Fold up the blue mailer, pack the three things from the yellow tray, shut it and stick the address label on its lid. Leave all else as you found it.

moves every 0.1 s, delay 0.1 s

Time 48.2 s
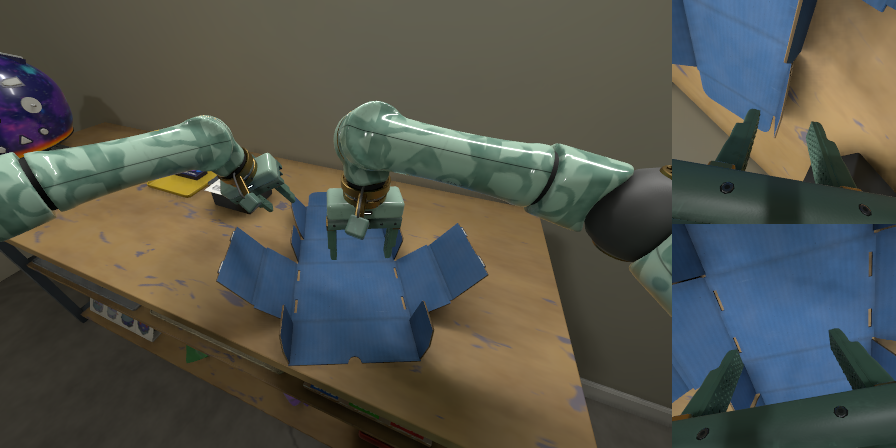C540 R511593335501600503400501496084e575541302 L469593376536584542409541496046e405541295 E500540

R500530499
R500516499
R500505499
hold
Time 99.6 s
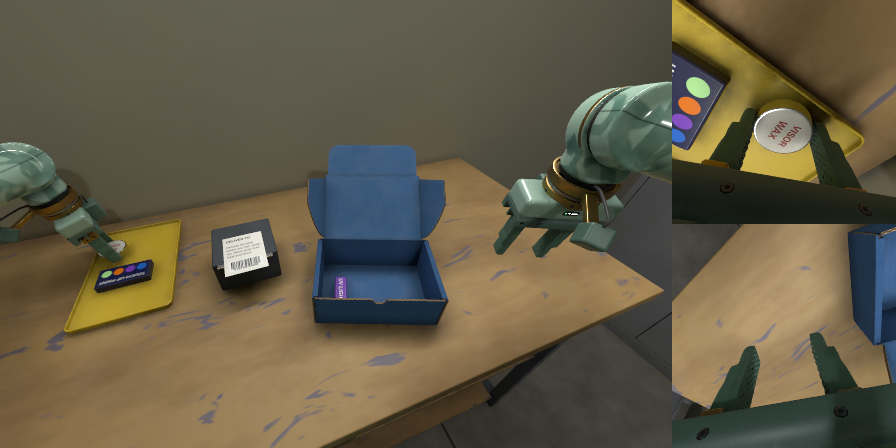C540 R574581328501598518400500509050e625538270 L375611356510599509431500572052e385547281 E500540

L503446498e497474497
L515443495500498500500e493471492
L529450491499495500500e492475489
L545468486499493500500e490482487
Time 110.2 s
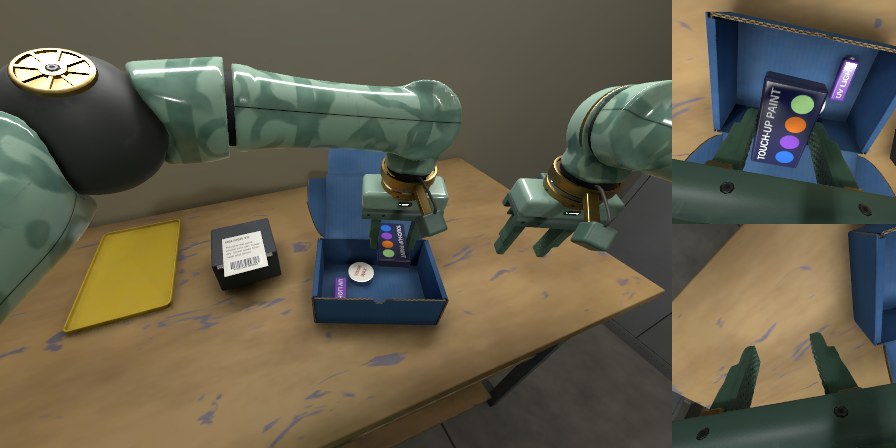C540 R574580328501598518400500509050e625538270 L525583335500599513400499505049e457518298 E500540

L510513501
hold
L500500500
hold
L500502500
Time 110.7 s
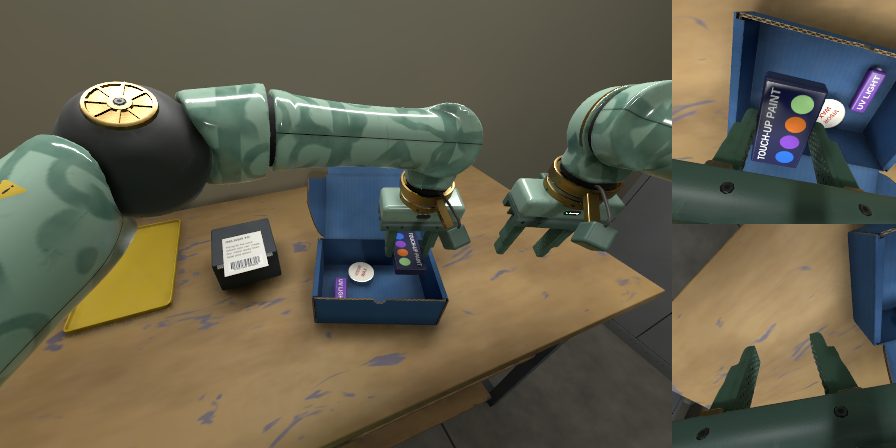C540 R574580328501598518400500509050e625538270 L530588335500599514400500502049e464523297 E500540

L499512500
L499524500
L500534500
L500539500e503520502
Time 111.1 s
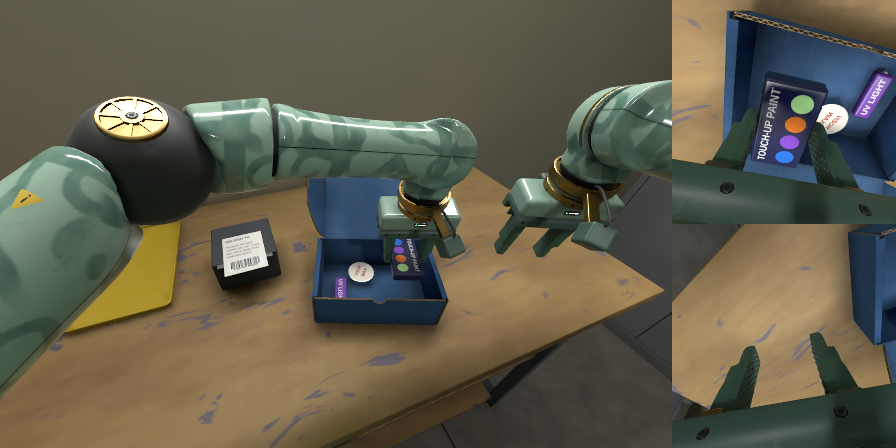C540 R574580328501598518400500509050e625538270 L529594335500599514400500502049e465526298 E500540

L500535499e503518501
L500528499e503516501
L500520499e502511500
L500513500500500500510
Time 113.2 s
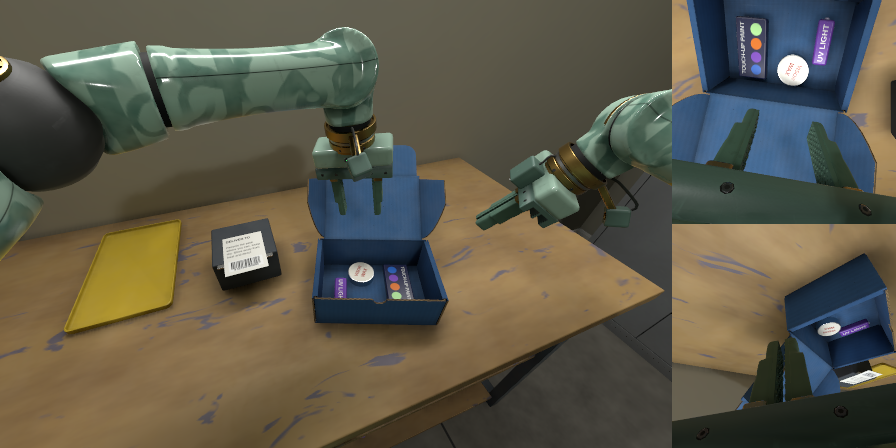C540 R562577342451584524467508406004e625551270 L507572347516599507403514519048e440519301 E500540

R497498502505488501500 L451477525496510492500
R499499500502496500500 L455480523494510492496e494510502
L473496513489506495500e519517507
L493512503485503498500e541519507
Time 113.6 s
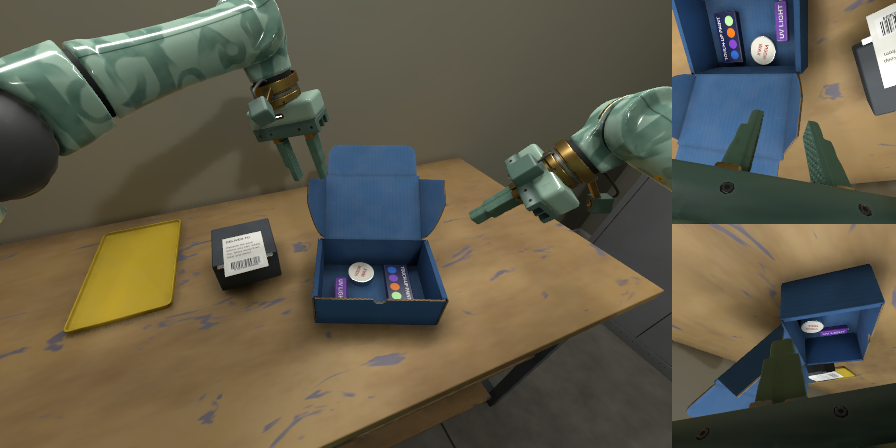C540 R560576343444581519488515402000e623553272 L486563358529596496410528532040e431523301 E500540

R501500500 L503513498489501500500
hold
hold
hold
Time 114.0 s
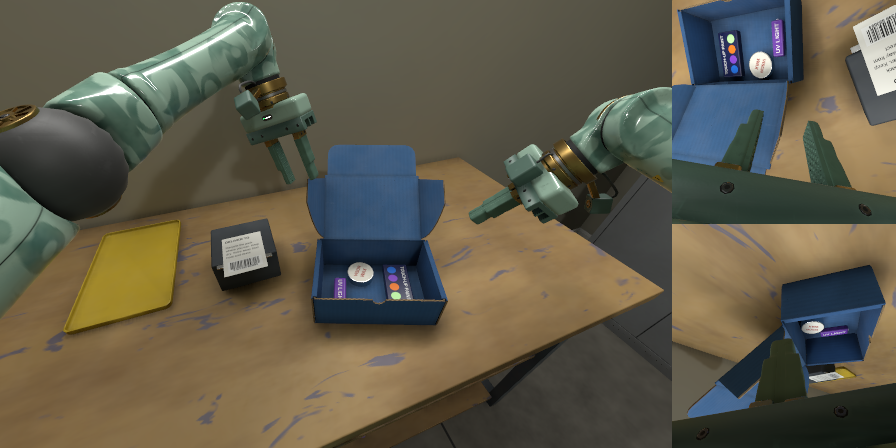C540 R560576343444581519488514402000e622553272 L484566359530593481411535529040e442528303 E500540

L501500500
hold
R500499498
R500498497
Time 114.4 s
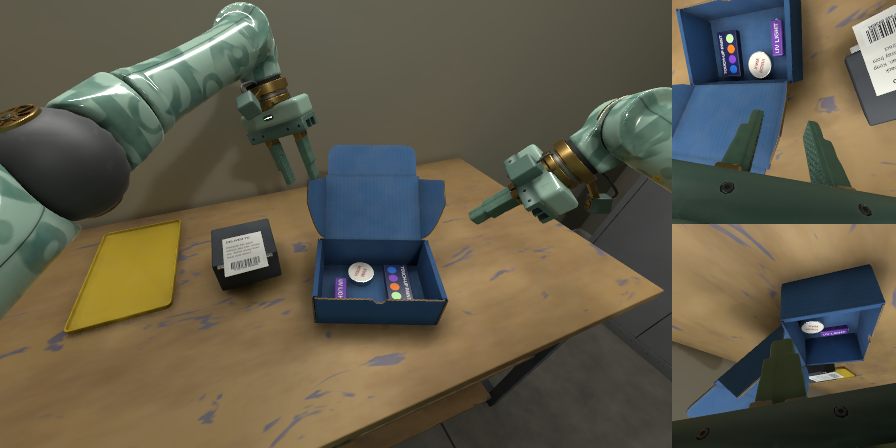C540 R560576343444581519488514402000e622553272 L484566359530593481411535529040e442528303 E500540

hold
hold
R500500499 L500501499
L503508497
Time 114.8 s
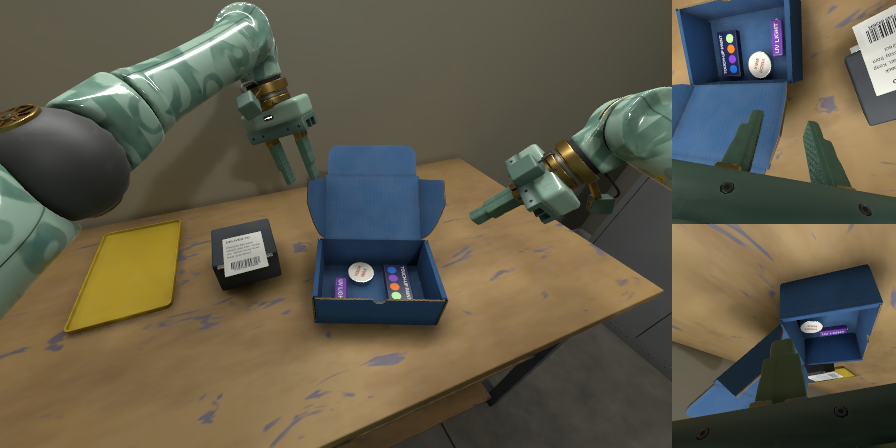C540 R560576343444581519488514402000e623553272 L484566359530594481411535529040e442528303 E500540

L507515494500500500493e491514503
L509520493e491520504
L508522494500500500486e493521503
L507520495
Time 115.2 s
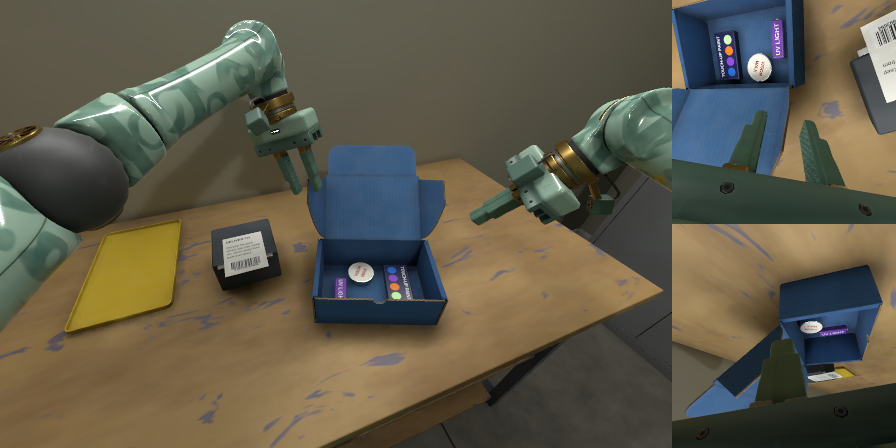C540 R560576343444581519488514402000e623553272 L486572357530594481411534529033e439533304 E500540

L506515496500500500491
L503509497
L501503498500500500484
L499500499
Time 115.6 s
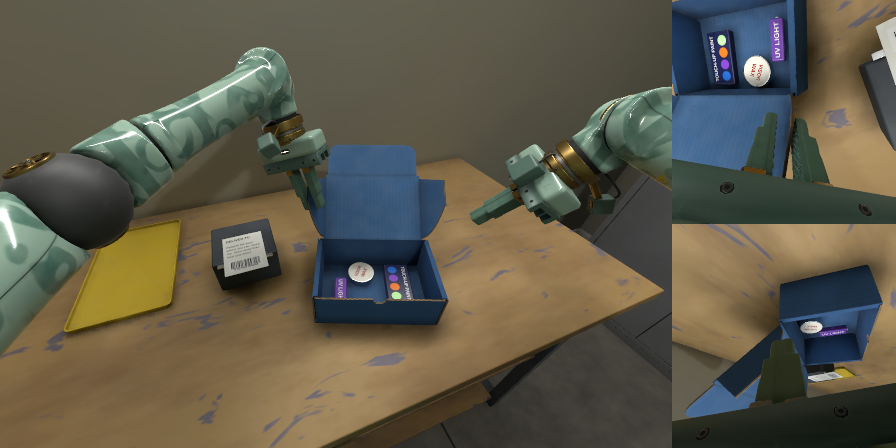C540 R560576343444581519488514402000e623553272 L489579356530594481411534529016e437539304 E500540

L499498499501500500500
R500499499 L500498497505500500500
L500498493511500499500
L499498488518500499500
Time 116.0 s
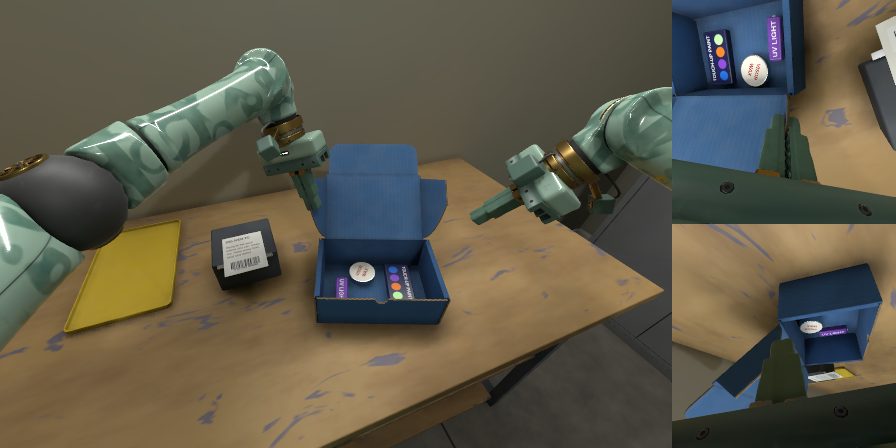C540 R560576343444581519488514402000e623553272 L489579355529594484411533531002e434539304 E500540

R499499499 L498498484523500500500
R487500500 L500501480527499501500
R471500501 L501503477531497502500
R469502497 L504506477530490504500
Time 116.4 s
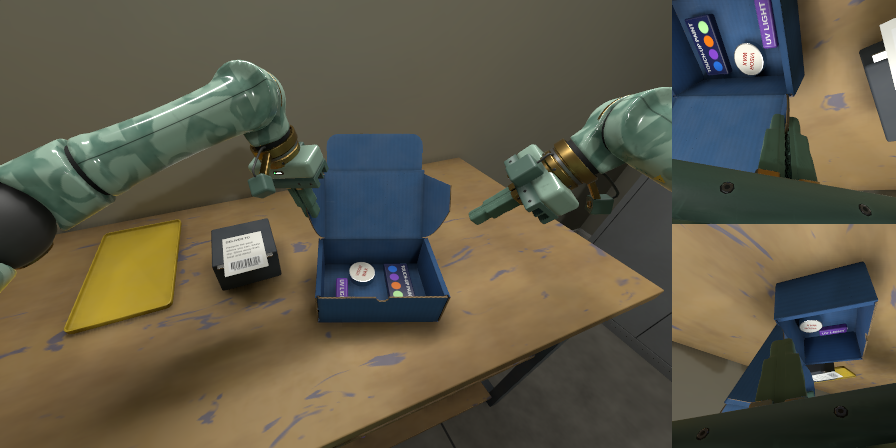C540 R558576343444581519488514402000e622553273 L489579349529594518410521538002e414543300 E500540

R478503491 L508508479526482505500e502501501
R485505487 L512510482522477505500e523499509
R486507487 L513511485519475503500
R488508488 L511511488517480500500
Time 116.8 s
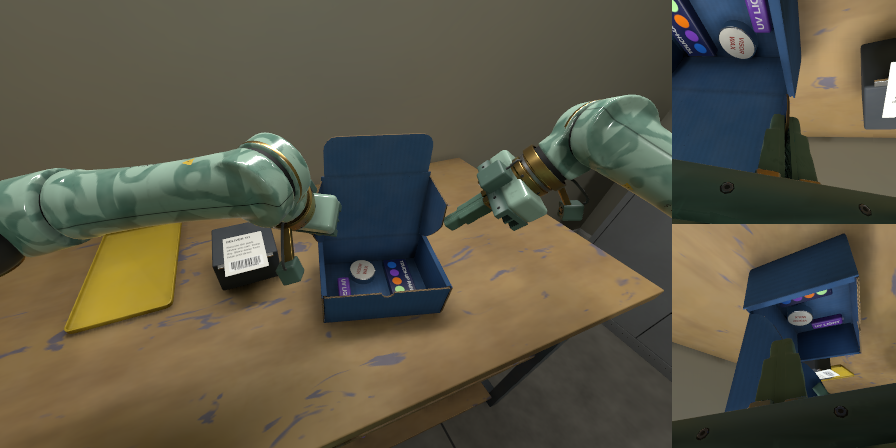C540 R548577340444581519488514402000e620555275 L491581341513577562402501518002e413544299 E500540

R491508490 L508511490515486498500
R495507491 L504511492513492497500
R498507492 L502512493513498498500
R500508492 L501513493513500499500
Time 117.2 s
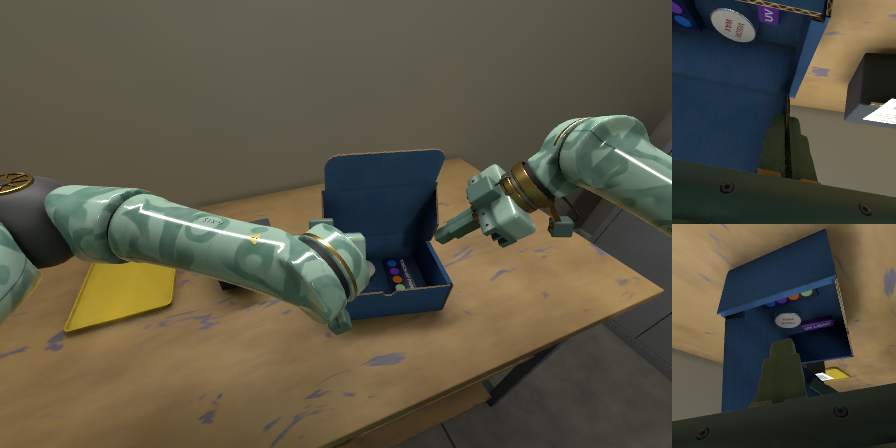C540 R544581335444581519488514402000e621556274 L494584337496556583400501495002e425544303 E500540

R500508493 L501513494512501499500e504524498
R500509494 L502512495511502499500e500529496
R501507495 L500511496509503500500e496528495
R507497501500500497500 L498509498506505502500e492516496
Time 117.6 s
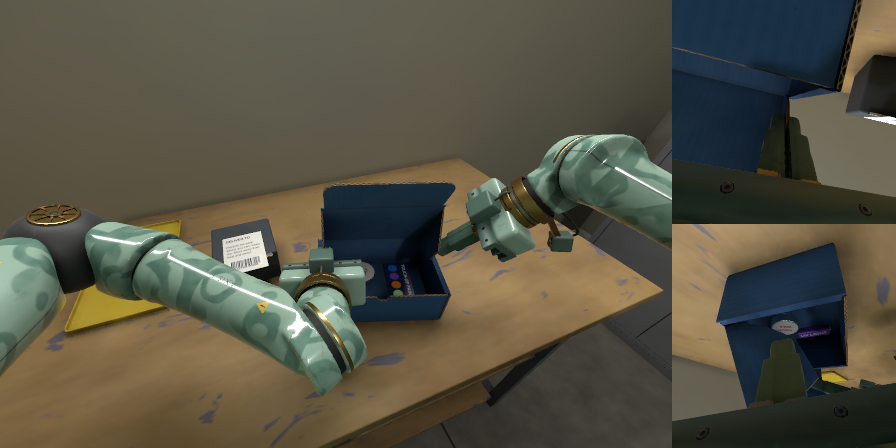C540 R544585332444581519488514402000e622558271 L494588335497536593400503496002e427554302 E500540

R515485508500500493511 L497506499502506504500e490502498
R518469515500500486500 L497504500499504503500e493496499
R518455518500500479526 L498503500498502502500e497498499
R510446518501501473500
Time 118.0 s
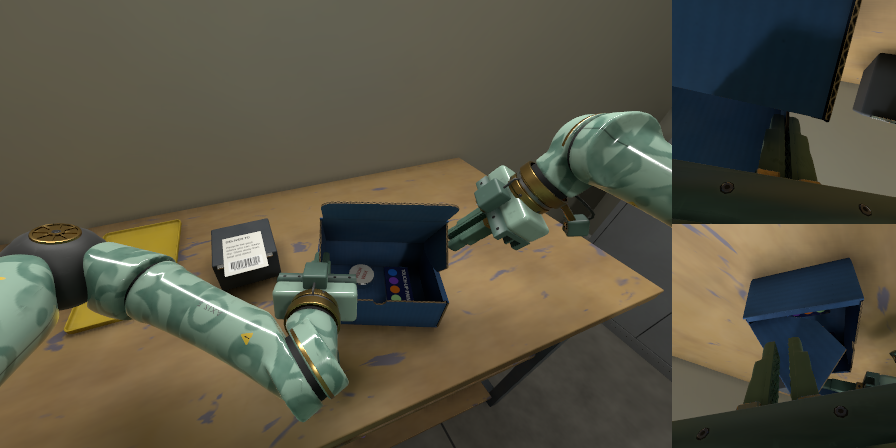C540 R549579335453586519490516402011e621552274 L493589334503528596400500503002e424558301 E500540

R499442515501501469516
R480450512502501473500
R461464510502501480508
R447480506501500488500 L500503500498499501500
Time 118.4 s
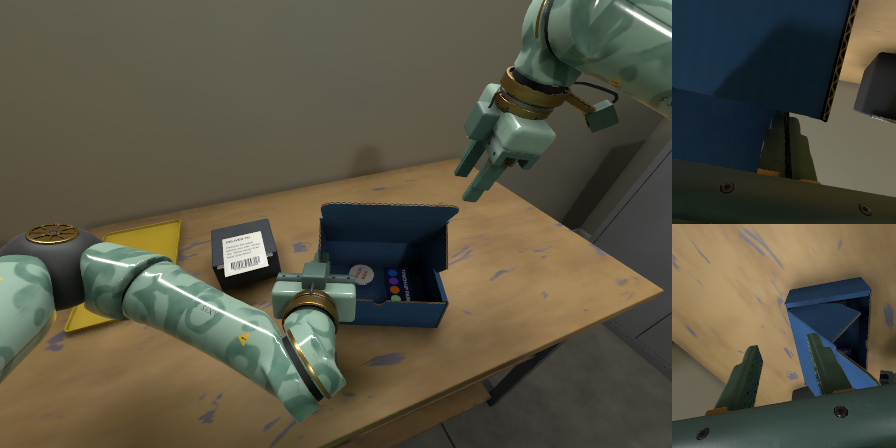C540 R548557342490597520496520402045e605529289 L493589334504528596400500504002e424558301 E500540

R439491503501500495503
R437497502
R437499502500500501504
R446500501
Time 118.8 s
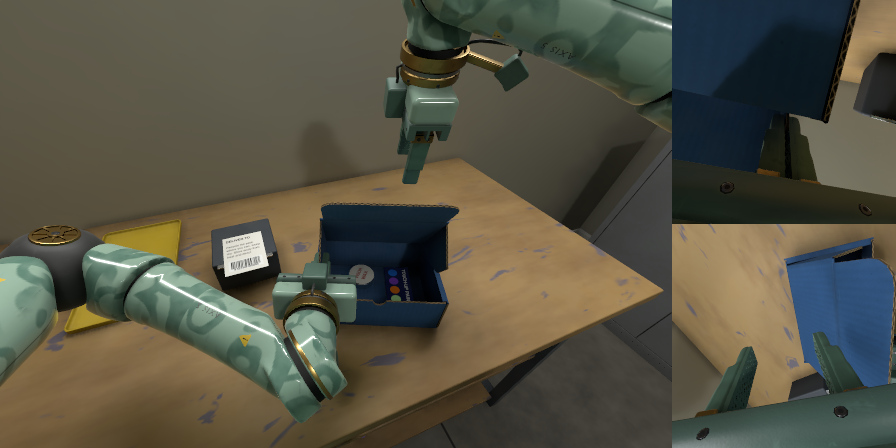C540 R524551344501598521498521402056e582518297 L493589334504527596400500504002e424558301 E500540

R458499501
R475499500
R490500500
hold
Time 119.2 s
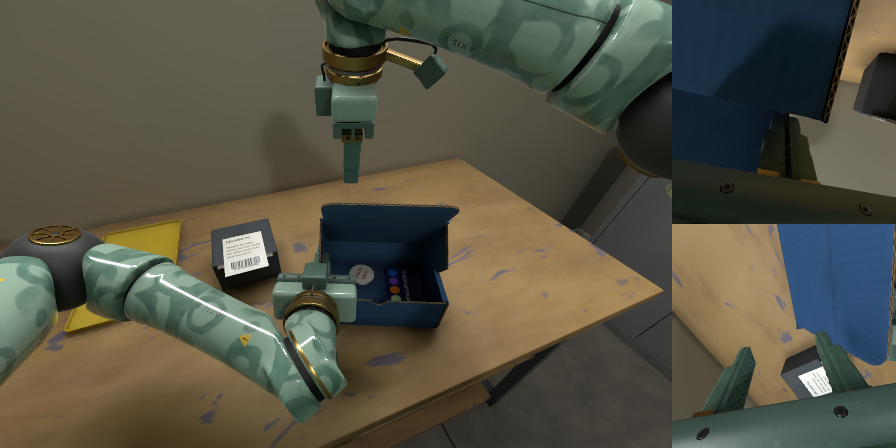C540 R505551345501598520498520402060e565516300 L494589334504527596400500504002e424558301 E500540

hold
R501501487500501500500
R502503475500502500500
R502508472499502500500
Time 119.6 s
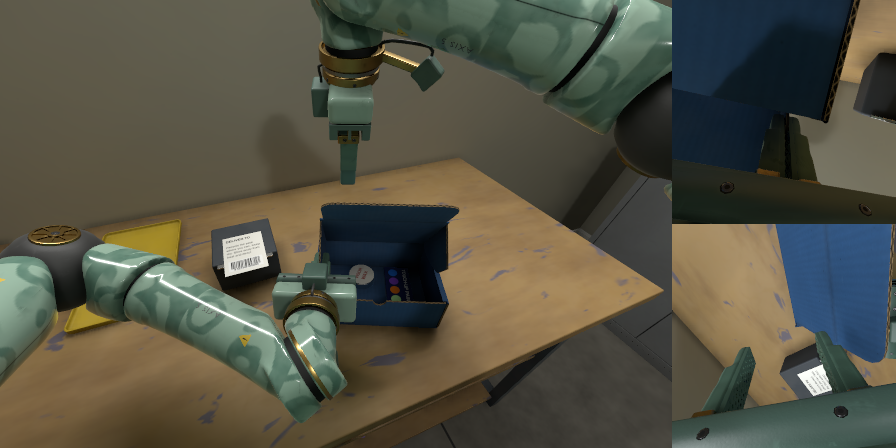C540 R505551343501598520497520402060e566516299 L494589334504528596400500504002e424558300 E500540

R500516476496501500503
R499525480492500501500
R499531484489500501504
R500536490488500500500
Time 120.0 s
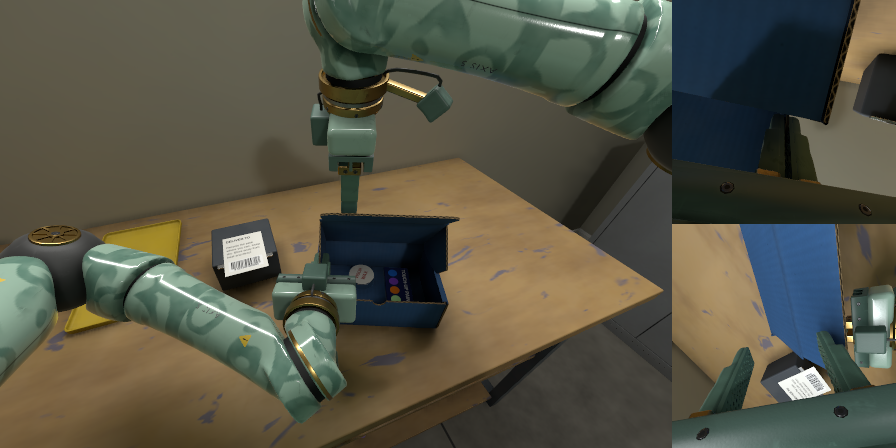C540 R505557332500599515496515401062e571517299 L493590334504528596400500504002e424558301 E500540

R500537496489500500504
R501533506494500500500
R501526511498500500500e497523505
R501515508
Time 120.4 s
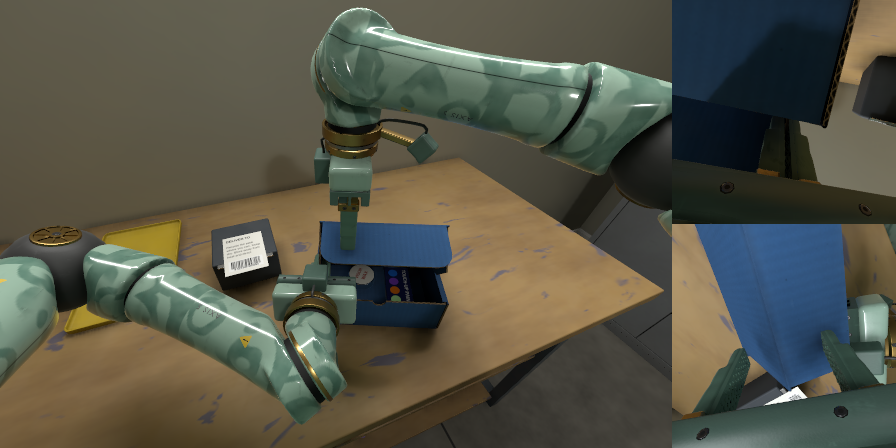C540 R505571330500600500496500400071e571526302 L493590334504528596400500504002e424558300 E500540

R500505501
R500495495
R500489492 L500500498498500500516
R500492495 L499499484491499500500e497515495
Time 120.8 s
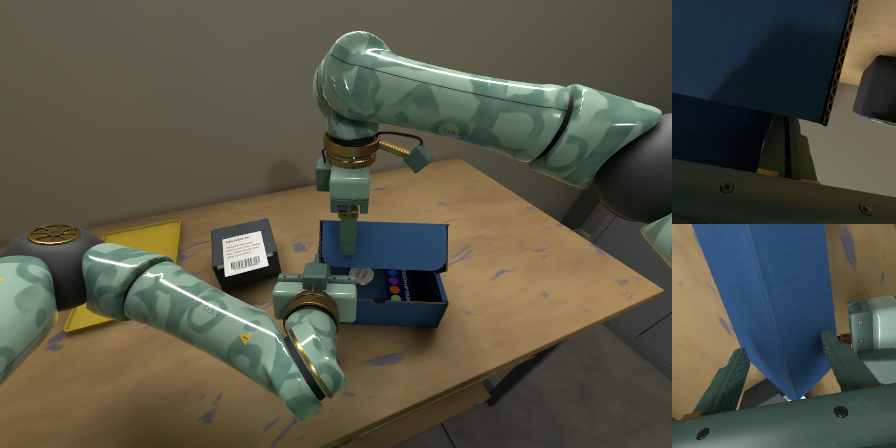C540 R505574331500600499496499400070e570528302 L493590334503529596400499504002e424558301 E500540

R500497498 L497498471483499501500e495526492
L490499472477503507500
L483499481476508513500
L480499490481516518500
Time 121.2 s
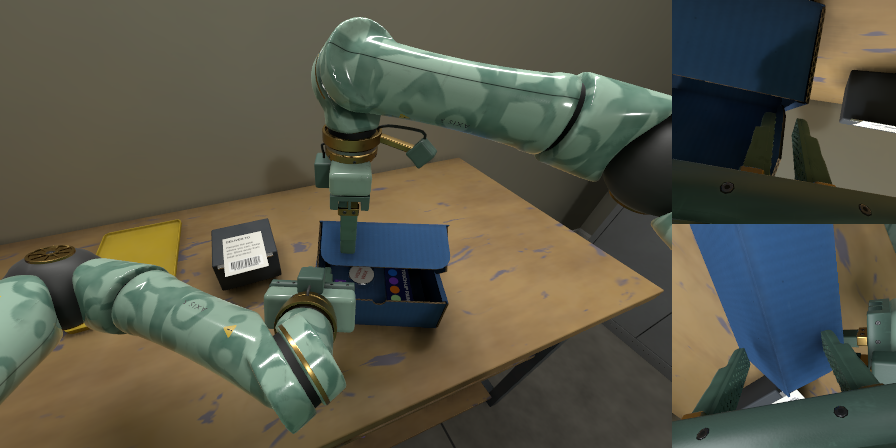C540 R505572329500600500496500400071e571526302 L491590325503550587400496505018e421564299 E500540

L481501497487524522506
L485503503495533524500
L491503505502541524514
L493504505506545523500
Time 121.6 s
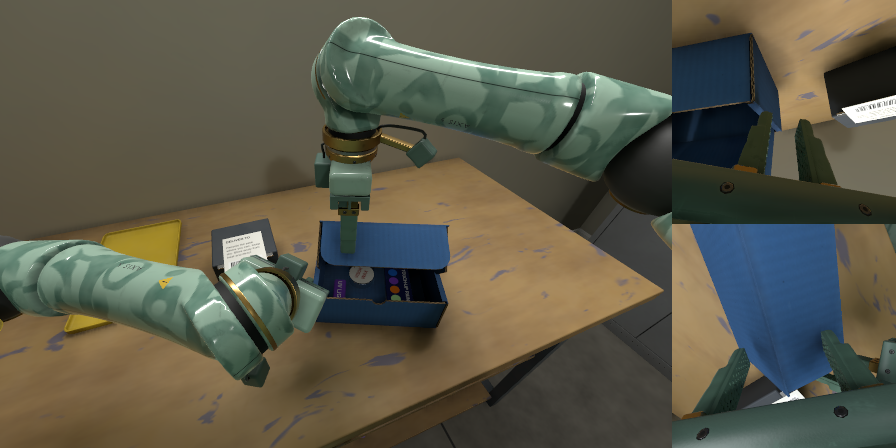C540 R505572329500600500496500400071e571526302 L484590323511568572414470541024e407557295 E500540

L494505504507547523517
L494505503507548524500
L494506503508548524515
L498508501508542520500
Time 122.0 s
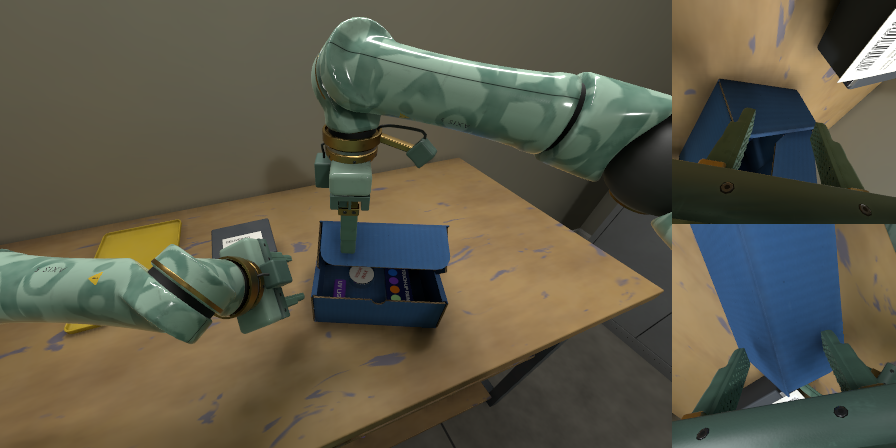C540 R505572329500600500496500400070e571526302 L481593325533571562474443578055e391554285 E500540

L503510499507534516510
L512513497505521509500e505500505
L520515495504508502500e513509510
L516510495503501499500
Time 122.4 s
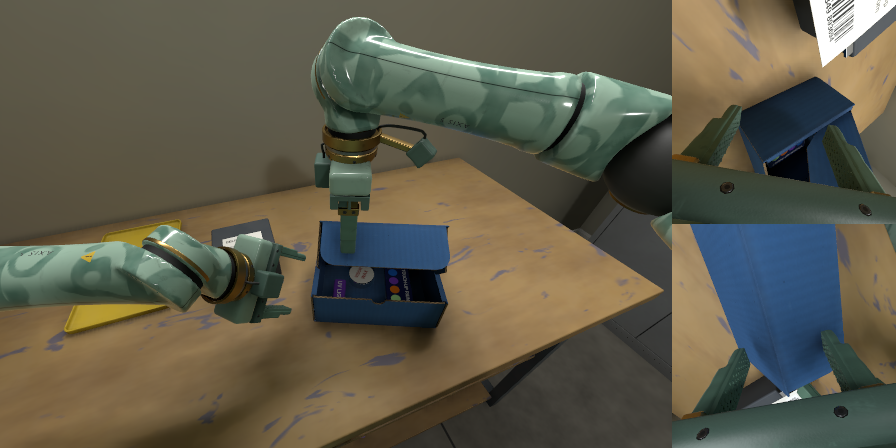C540 R505571329500600500496500400070e571526302 L482597325544575549528436572080e387551283 E500540

L507503497
hold
hold
hold
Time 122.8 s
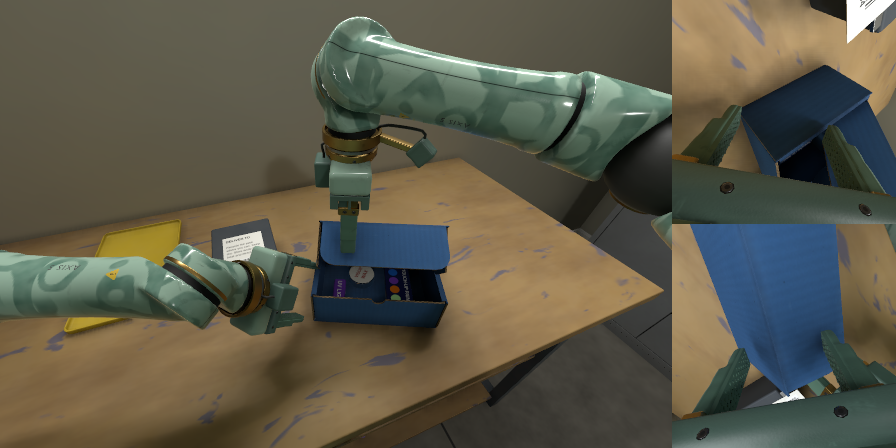C540 R505571329500600500496500400071e571526302 L486600323545573551528434570080e390554285 E500540

hold
L500500500
L499501500
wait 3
L499502503500501500500
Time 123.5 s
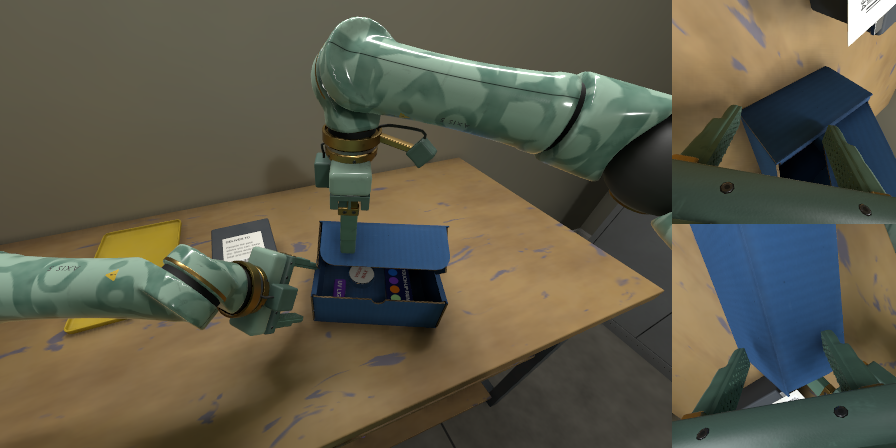C540 R505571329500600500496500400071e571526302 L486601324545573551528434570080e390554285 E500540

L499504505
L500507504500501500500
R500501500 L502508502
R500506503503501500500 L501507501
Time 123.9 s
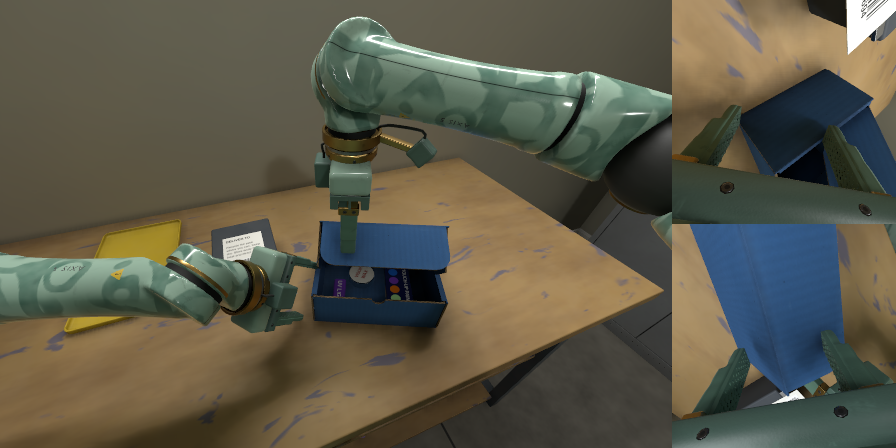C540 R505571329500600500496500400070e571526302 L486602325547573551528434569081e390555285 E500540

R500511506505502500495
R501514508506501500500 L500506501
R501516507508501499500
R500518501510500499500
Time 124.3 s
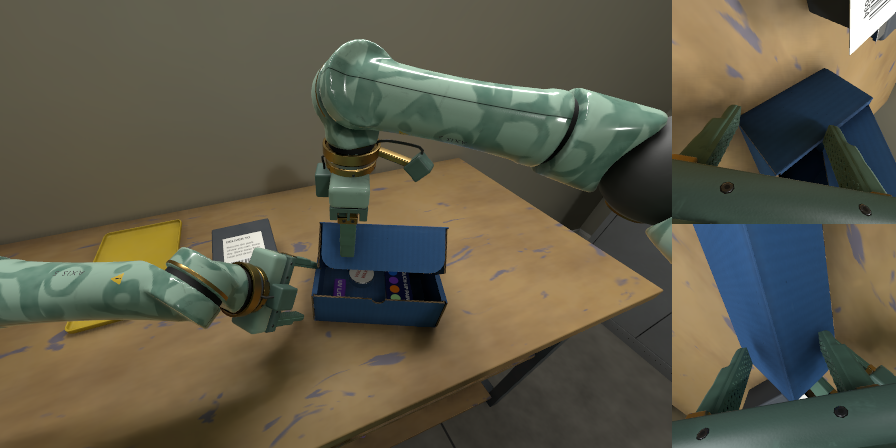C540 R505576332500600507494507400066e571529303 L486602326547571552528432568081e390556285 E500540

R500520496513500499500
R500520494514500499500
R500520494513500499500
R500521495511500499500
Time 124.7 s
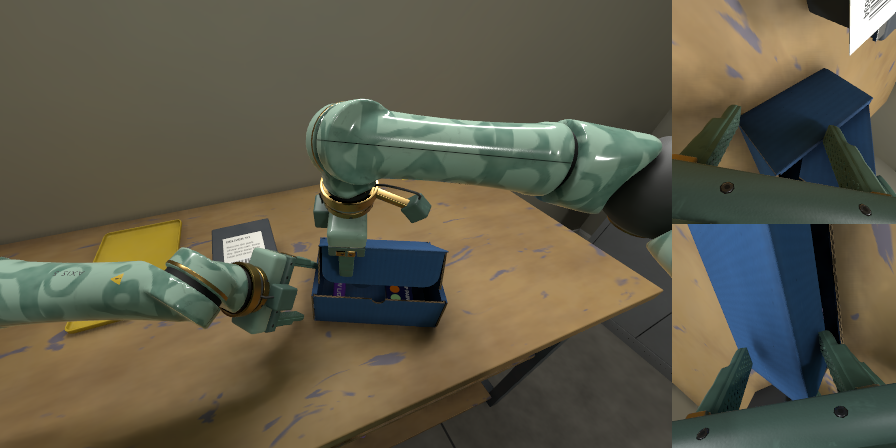C540 R505584329502597525494525403066e574533303 L486602326547571552528432568081e390556285 E500540

R500521496507500500500
R500515496497500500500
R500509494489500500503
R500507493487500501500
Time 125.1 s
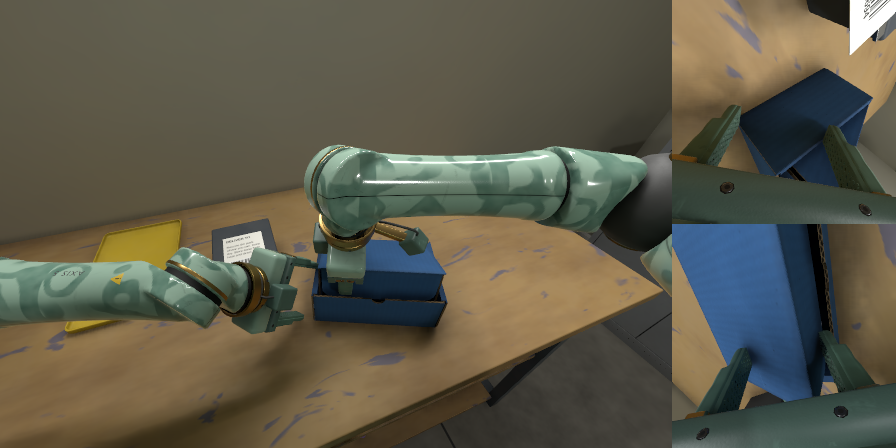C540 R505591327502596528494528404067e575538303 L486602326547571552528432568081e390556285 E500540

R500507492488500501511
R500508491486500501500e498509501
R500507492484500501510
R500507495485500501500
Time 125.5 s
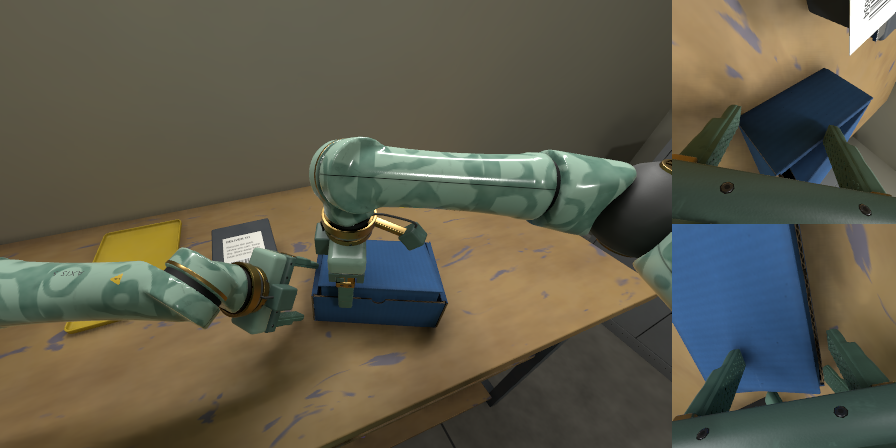C540 R505594323500600509494509401090e575540303 L486602326547571552528432568081e390556284 E500540

R500507499488500500500 L499504501
R500506500492500500500 L495493501
R500502499 L490481500499498502500
R500493499 L483472499503490503500
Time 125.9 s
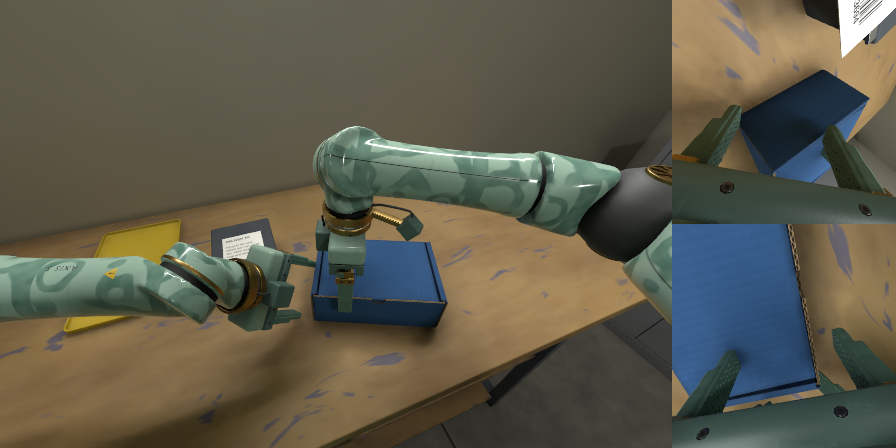C540 R505595322500600496494496400090e573541303 L485600326547572551528433569080e389555284 E500540

R500479499499500500500 L477472499507480504490
R500467498500500500500 L474479498510471505500
R503463498501501500500 L474485497513466506483
R515474503 L475489498514466506500
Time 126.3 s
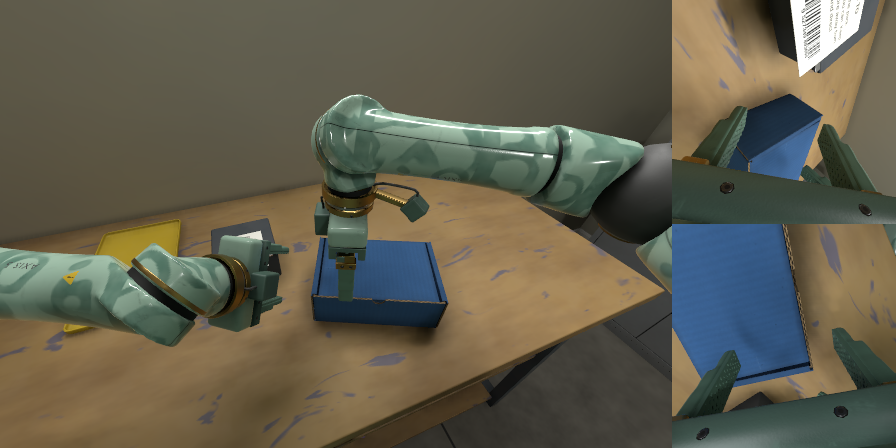C540 R505585322500600496494496400090e573535303 L475590325522567571509427567057e389549285 E500540

R528488507501500500500 L477490497513468506500
R535496508501499500485 L480494497514471505485e541486524
R539498508 L484501499516476506500e551462525
R541500508501500500470 L486508500518480506492e568441524
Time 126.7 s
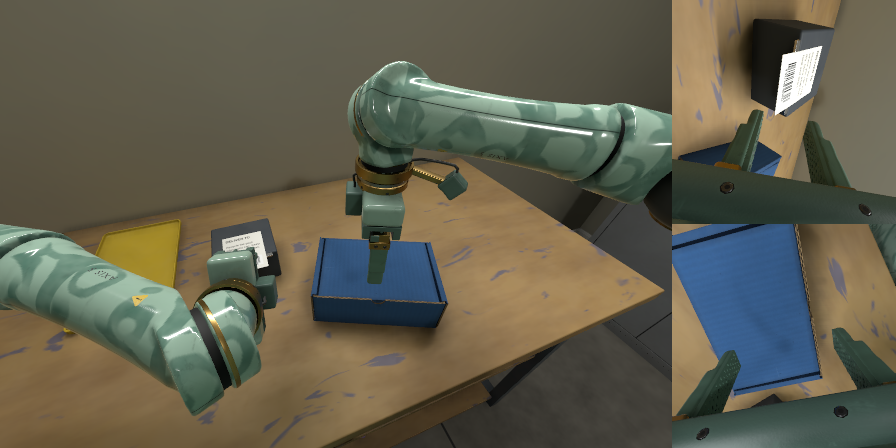C540 R517580325500600498494498400077e582531300 L465587323483551584488414550040e404548295 E500540

R544501510 L488516504519487506500e576449517
R546500510501500499476 L492519507517494506500e570469509
R540500508501500499500 L496512505509499504500e544488502
R531500507 L498504501503500502500e517496500
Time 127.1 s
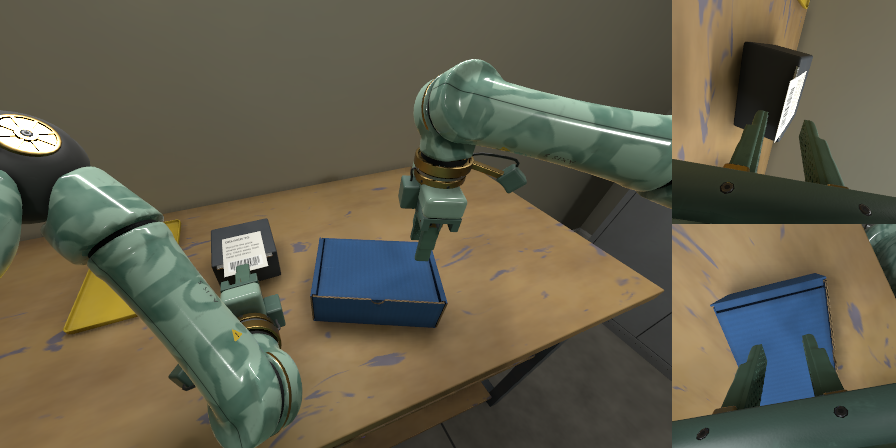C540 R536580329500600499494499400036e596533295 L462594325467527591490404525032e433529302 E500540

R517499504 Le502500500
hold
R500500499
hold
